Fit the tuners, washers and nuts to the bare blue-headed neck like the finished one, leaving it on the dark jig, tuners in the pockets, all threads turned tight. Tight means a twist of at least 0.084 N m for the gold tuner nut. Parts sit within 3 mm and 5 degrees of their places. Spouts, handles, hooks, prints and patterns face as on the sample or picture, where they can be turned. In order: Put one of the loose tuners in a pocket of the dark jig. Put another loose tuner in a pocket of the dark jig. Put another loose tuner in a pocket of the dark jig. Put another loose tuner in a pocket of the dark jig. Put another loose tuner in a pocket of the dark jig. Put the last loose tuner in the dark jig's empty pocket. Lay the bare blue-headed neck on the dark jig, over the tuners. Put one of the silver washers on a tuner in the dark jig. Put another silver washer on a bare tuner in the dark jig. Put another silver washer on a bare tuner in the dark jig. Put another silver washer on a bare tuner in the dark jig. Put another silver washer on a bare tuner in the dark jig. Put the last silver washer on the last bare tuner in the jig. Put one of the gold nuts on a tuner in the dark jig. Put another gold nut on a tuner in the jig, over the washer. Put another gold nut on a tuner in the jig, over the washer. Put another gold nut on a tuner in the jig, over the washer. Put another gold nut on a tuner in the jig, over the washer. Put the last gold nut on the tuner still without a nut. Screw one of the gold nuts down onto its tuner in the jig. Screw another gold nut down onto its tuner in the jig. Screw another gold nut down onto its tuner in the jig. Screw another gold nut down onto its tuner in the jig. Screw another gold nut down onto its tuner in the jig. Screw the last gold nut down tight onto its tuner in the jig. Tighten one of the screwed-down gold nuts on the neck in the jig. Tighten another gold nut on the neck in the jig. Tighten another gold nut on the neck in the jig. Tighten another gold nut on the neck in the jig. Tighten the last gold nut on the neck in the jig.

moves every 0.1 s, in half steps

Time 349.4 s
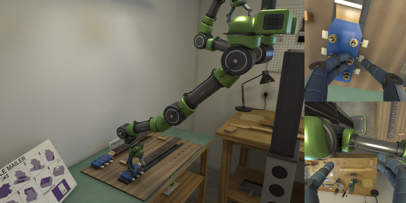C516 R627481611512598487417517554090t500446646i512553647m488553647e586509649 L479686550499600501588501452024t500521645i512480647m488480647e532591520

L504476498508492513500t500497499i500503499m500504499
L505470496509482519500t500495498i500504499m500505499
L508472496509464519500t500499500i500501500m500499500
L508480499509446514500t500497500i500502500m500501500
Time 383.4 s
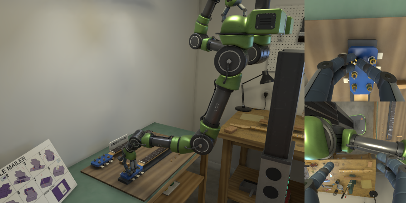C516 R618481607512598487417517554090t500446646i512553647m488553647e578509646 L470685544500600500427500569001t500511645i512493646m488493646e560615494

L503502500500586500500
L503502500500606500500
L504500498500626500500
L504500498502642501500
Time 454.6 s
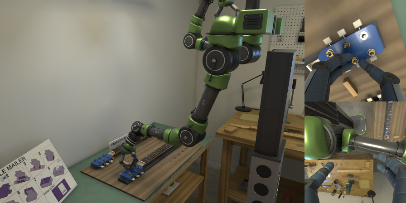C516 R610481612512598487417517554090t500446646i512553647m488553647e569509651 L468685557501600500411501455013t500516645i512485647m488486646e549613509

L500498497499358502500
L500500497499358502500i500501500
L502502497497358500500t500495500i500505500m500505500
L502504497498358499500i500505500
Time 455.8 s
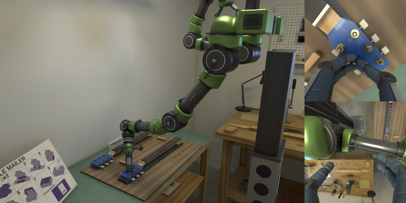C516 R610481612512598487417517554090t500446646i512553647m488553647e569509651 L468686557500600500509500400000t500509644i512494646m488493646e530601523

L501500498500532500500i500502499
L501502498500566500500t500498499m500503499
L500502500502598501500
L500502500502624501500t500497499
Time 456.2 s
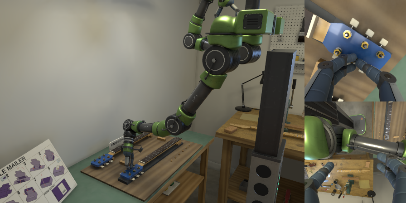C516 R610481613512598487417517554090t500446646i512553647m488553647e569509651 L468686557501600501475501403000t500509644i512494645m488495645e534604521

L500502500500638503500
L500502497499642502500
L500502497499644502500
L500502500499644502500
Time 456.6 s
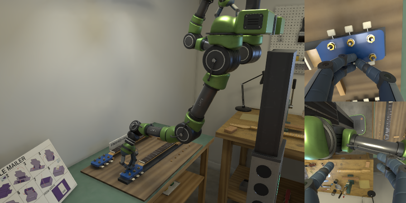C516 R610481612512598487417517554090t500446646i512553647m488553647e569509651 L468686557501600500416501447000t500508644i512494645m488495645e545611513

L500502500500644503500
L503502500500642503500
L503502500502636504500
L501500498502614504500t500498499m500499500
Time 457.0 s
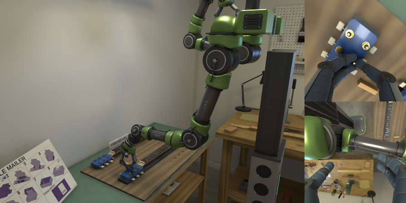C516 R610481612512598487417517554090t500446646i512553647m488553647e569509651 L468686558502600499402502519000t500509644i512494645m488495645e552614504

Lt500501500i500498501m500496501
L501498498502520504500t500505501i500493501m500492502
L501490498500462503500t500507501i500491501m500491501
L501480498500418500500t500507501i500492501m500491501
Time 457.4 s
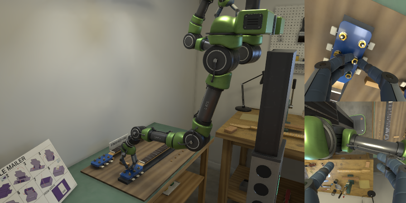C516 R610481612512598487417517554090t500446646i512553647m488553647e569509651 L468685558501600500404501528009t500514645i512488646m488488646e554615502

L501466498500382500500m500495501
L502460501499362502500t500501500i500498500
L509466511500348503500m500500501
L518476526498344503500m500501500
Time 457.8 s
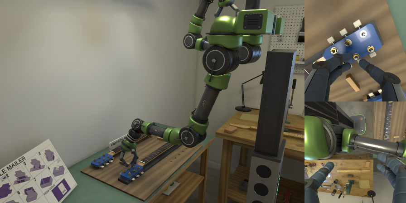C516 R610481612512598487417517554090t500446646i512553647m488553647e569509651 L469681558501600501410502457014t500516645i512485646m488484647e550613508

L529490538499342502500
L535498543497344500500
L530500534497380500500
L519498519497426500500
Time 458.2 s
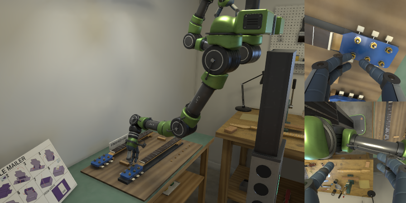C516 R610481613512598487417517554090t500446646i512553647m488553647e569509651 L473680565500600501465501406014t500516645i512485646m488485647e541607520

hold
hold
hold
hold
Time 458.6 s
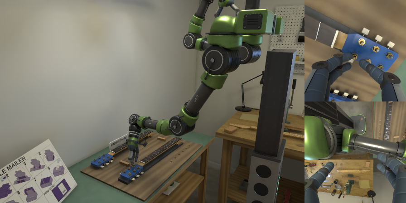C516 R610481612512598487417517554090t500446646i512553647m488553647e569509651 L474680565500600500474500404014t500516645i512485646m488485647e539605522

L504510498500478500500t500499500i500501500
L504520498500452500500t500497499i500502499m500503499
L506526499500416500500t500501500i500499500m500501499
L503524500501392498500t500500501i500500501
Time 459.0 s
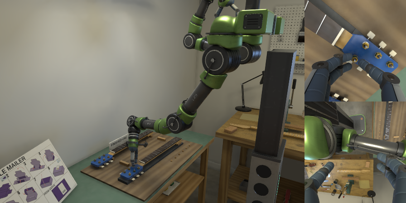C516 R610481613512598487417517554090t500446646i512553647m488553647e569509651 L474683565499600500501500400012t500515645i512485646m488487646e536603524

L504516498501372498500i500500501
L504506498500362500500
L504500495498354499500m500499501
L505496496498352499500
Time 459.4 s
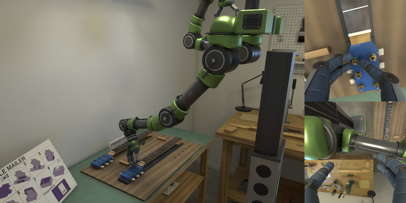C516 R610481613512598487417517554090t500446646i512553647m488553647e569509651 L475685566499600500568501427012t500515646i512486647m488486646e526597527

L504496495500352497500
L504496498501352498500
L503498500501352498500
L503498500501352498500
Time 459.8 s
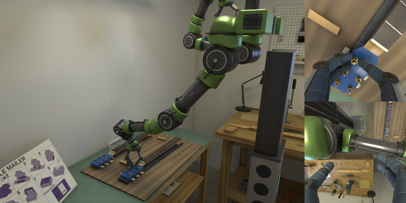C516 R610481612512598487417517554090t500446646i512553647m488553647e569509651 L475685566499600500600501498013t500515646i512486647m488485647e525598522

L503498500501352498500
L503496500501352498500
L503496500501352498500
L503496500503352500500
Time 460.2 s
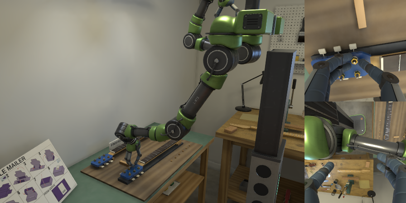C516 R610481612512598487417517554090t500446646i512553647m488553647e569509651 L474685566499600499571501571013t500515646i512486647m488485647e533606512

L503498500503352500500
L501498498503352500500
L501500498503352500500
L500502500502354501500t500495500i500505500m500505500
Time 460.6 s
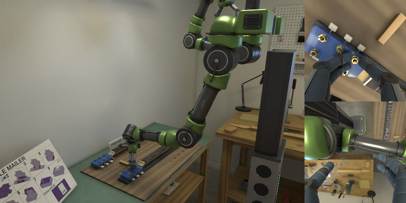C516 R610481612512598487417517554090t500446646i512553647m488553647e569509651 L474685566501600499498501600012t500515646i512486647m488485647e546612505

L500504500502360501500t500494500i500506500m500506500
L499502502502368504500t500498500i500506500m500506500
L500502500502396504500t500500499i500506500m500506500
L500502500502436504500t500498499i500501500m500503500
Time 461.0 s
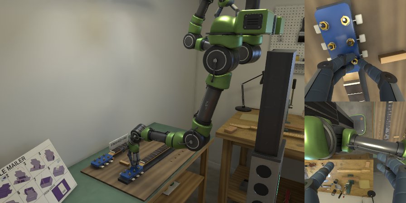C516 R610481613512598487417517554090t500446646i512553647m488553647e569509651 L474685566501600500436501577004t500513646i512492647m488492647e554615502

L500500500t500493497i500503498m500502498
Lt500490497i500505497m500504497
Lm500505497
Lt500494498m500504498
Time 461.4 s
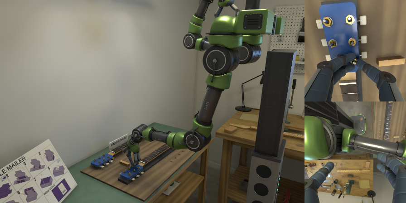C516 R610481612512598487417517554090t500446646i512553647m488553647e569509651 L474685566500600500430500572001t500510645i512492647m488492646e555615502

L502500497500500500500i500504499m500503499
L502500497500510500500t500494498
L504502498500524500500i500505498
L504502498500546500500t500493497m500504498
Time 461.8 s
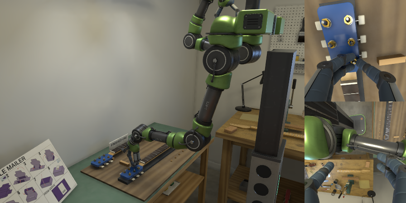C516 R610481612512598487417517554090t500446646i512553647m488553647e569509651 L474685566500600500435500576001t500510646i512491647m488492646e555615502

L504502498500564500500
L504502498500586500500m500503499
L504502498500604500500
L504502498501626498500
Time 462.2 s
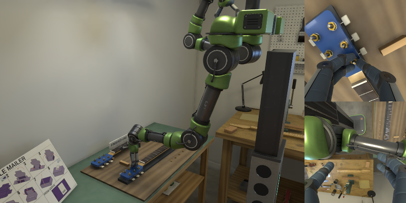C516 R610481613512598487417517554090t500446646i512553647m488553647e569509651 L474686566499600499475501597001t500510645i512492647m488493646e551614503

L504502498501642498500
L504500498501656498500
L504500498501662498500
L504500498501664498500
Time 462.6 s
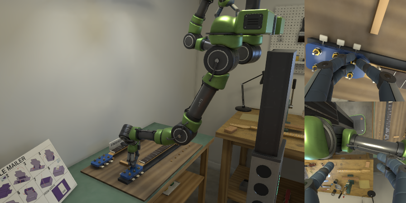C516 R610481613512598487417517554090t500446646i512553647m488553647e569509651 L475686566499600499554501584000t500510645i512492647m488493646e540610508

L504500495500664497500
L504500495500664497500
L502500494500664497500
L501498496498664496500
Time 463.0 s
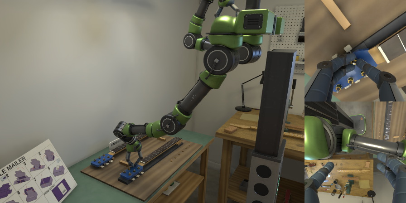C516 R610481612512598487417517554090t500446646i512553647m488553647e569509651 L475686566498600500599502511001t500510645i512492646m488493646e528602518

L501498496498664496500
L501498496497664498500
L501498496498664499500
L501498496497664500500
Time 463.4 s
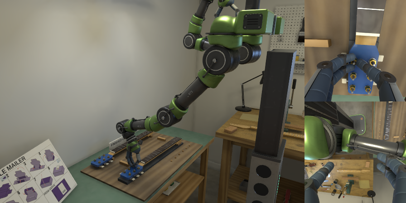C516 R610481612512598487417517554090t500446646i512553647m488553647e569509651 L474686565500600501572501431001t500510645i512492646m488493646e524595527

L500498497497664500500
L501498498497664500500
L501498498497664500500
L500498500497664500500
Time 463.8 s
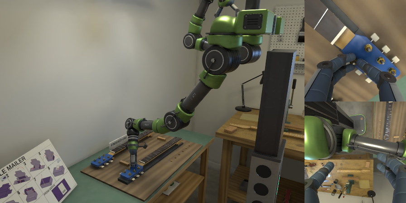C516 R610481612512598487417517554090t500446646i512553647m488553647e569509651 L474686565501600502493502400001t500510645i512492646m488493646e533601526

L500498500498664503500
L500500500498666503500
L501500498499666504500
L503498500499666504500
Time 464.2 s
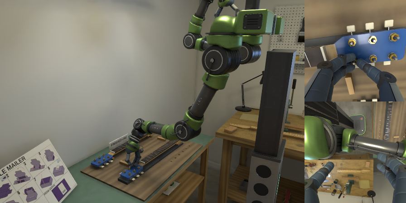C516 R610481612512598487417517554090t500446646i512553647m488553647e569509651 L474686566502600501418502442001t500510645i512492646m488493646e545609517

L503498500500664503500
L502500501500656503500
L502500501502646504500
L502500501504628505500t500494498i500502499
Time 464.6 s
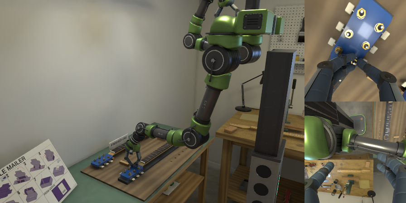C516 R610481612512598487417517554090t500446646i512553647m488553647e569509651 L474686566502600499402502522001t500511645i512492646m488493646e553614506

L500498500504588505500t500498500i500501500m500501500
L500498500502542504500t500501500i500499500m500499500
L501496498502498501500t500502500i500498500m500498500
L501492498502466501500t500503500i500497500m500496500
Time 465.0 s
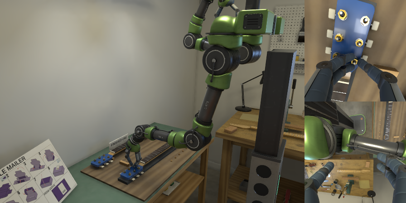C516 R610481612512598487417517554090t500446646i512553647m488553647e569509651 L474686566500600500410501544005t500513646i512490647m488492646e555615503

L502492497500430500500t500503500i500497500m500496500
L500492497500400500500t500502499i500497500
L500494497500372500500i500497500m500497500
L500494497499354502500
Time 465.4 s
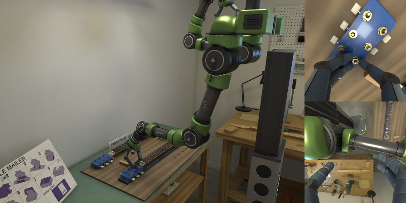C516 R610481612512598487417517554090t500446646i512553647m488553647e569509651 L474685565502600500400502493011t500516645i512487647m488488646e553614507

L500496497500342503500
L500496497498336503500
L500496497498334503500m500499501
L500496497497332500500
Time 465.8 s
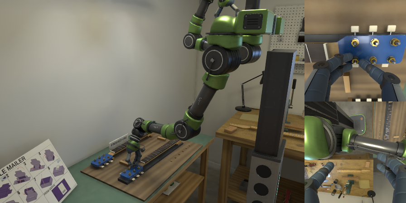C516 R610481613512598487417517554090t500446646i512553647m488553647e569509651 L474685566500600501442501419012t500516645i512486647m488487646e545609517

L502496497497334500500
L504496495498334499500m500499500
L504494495498334499500
L504494495500334497500
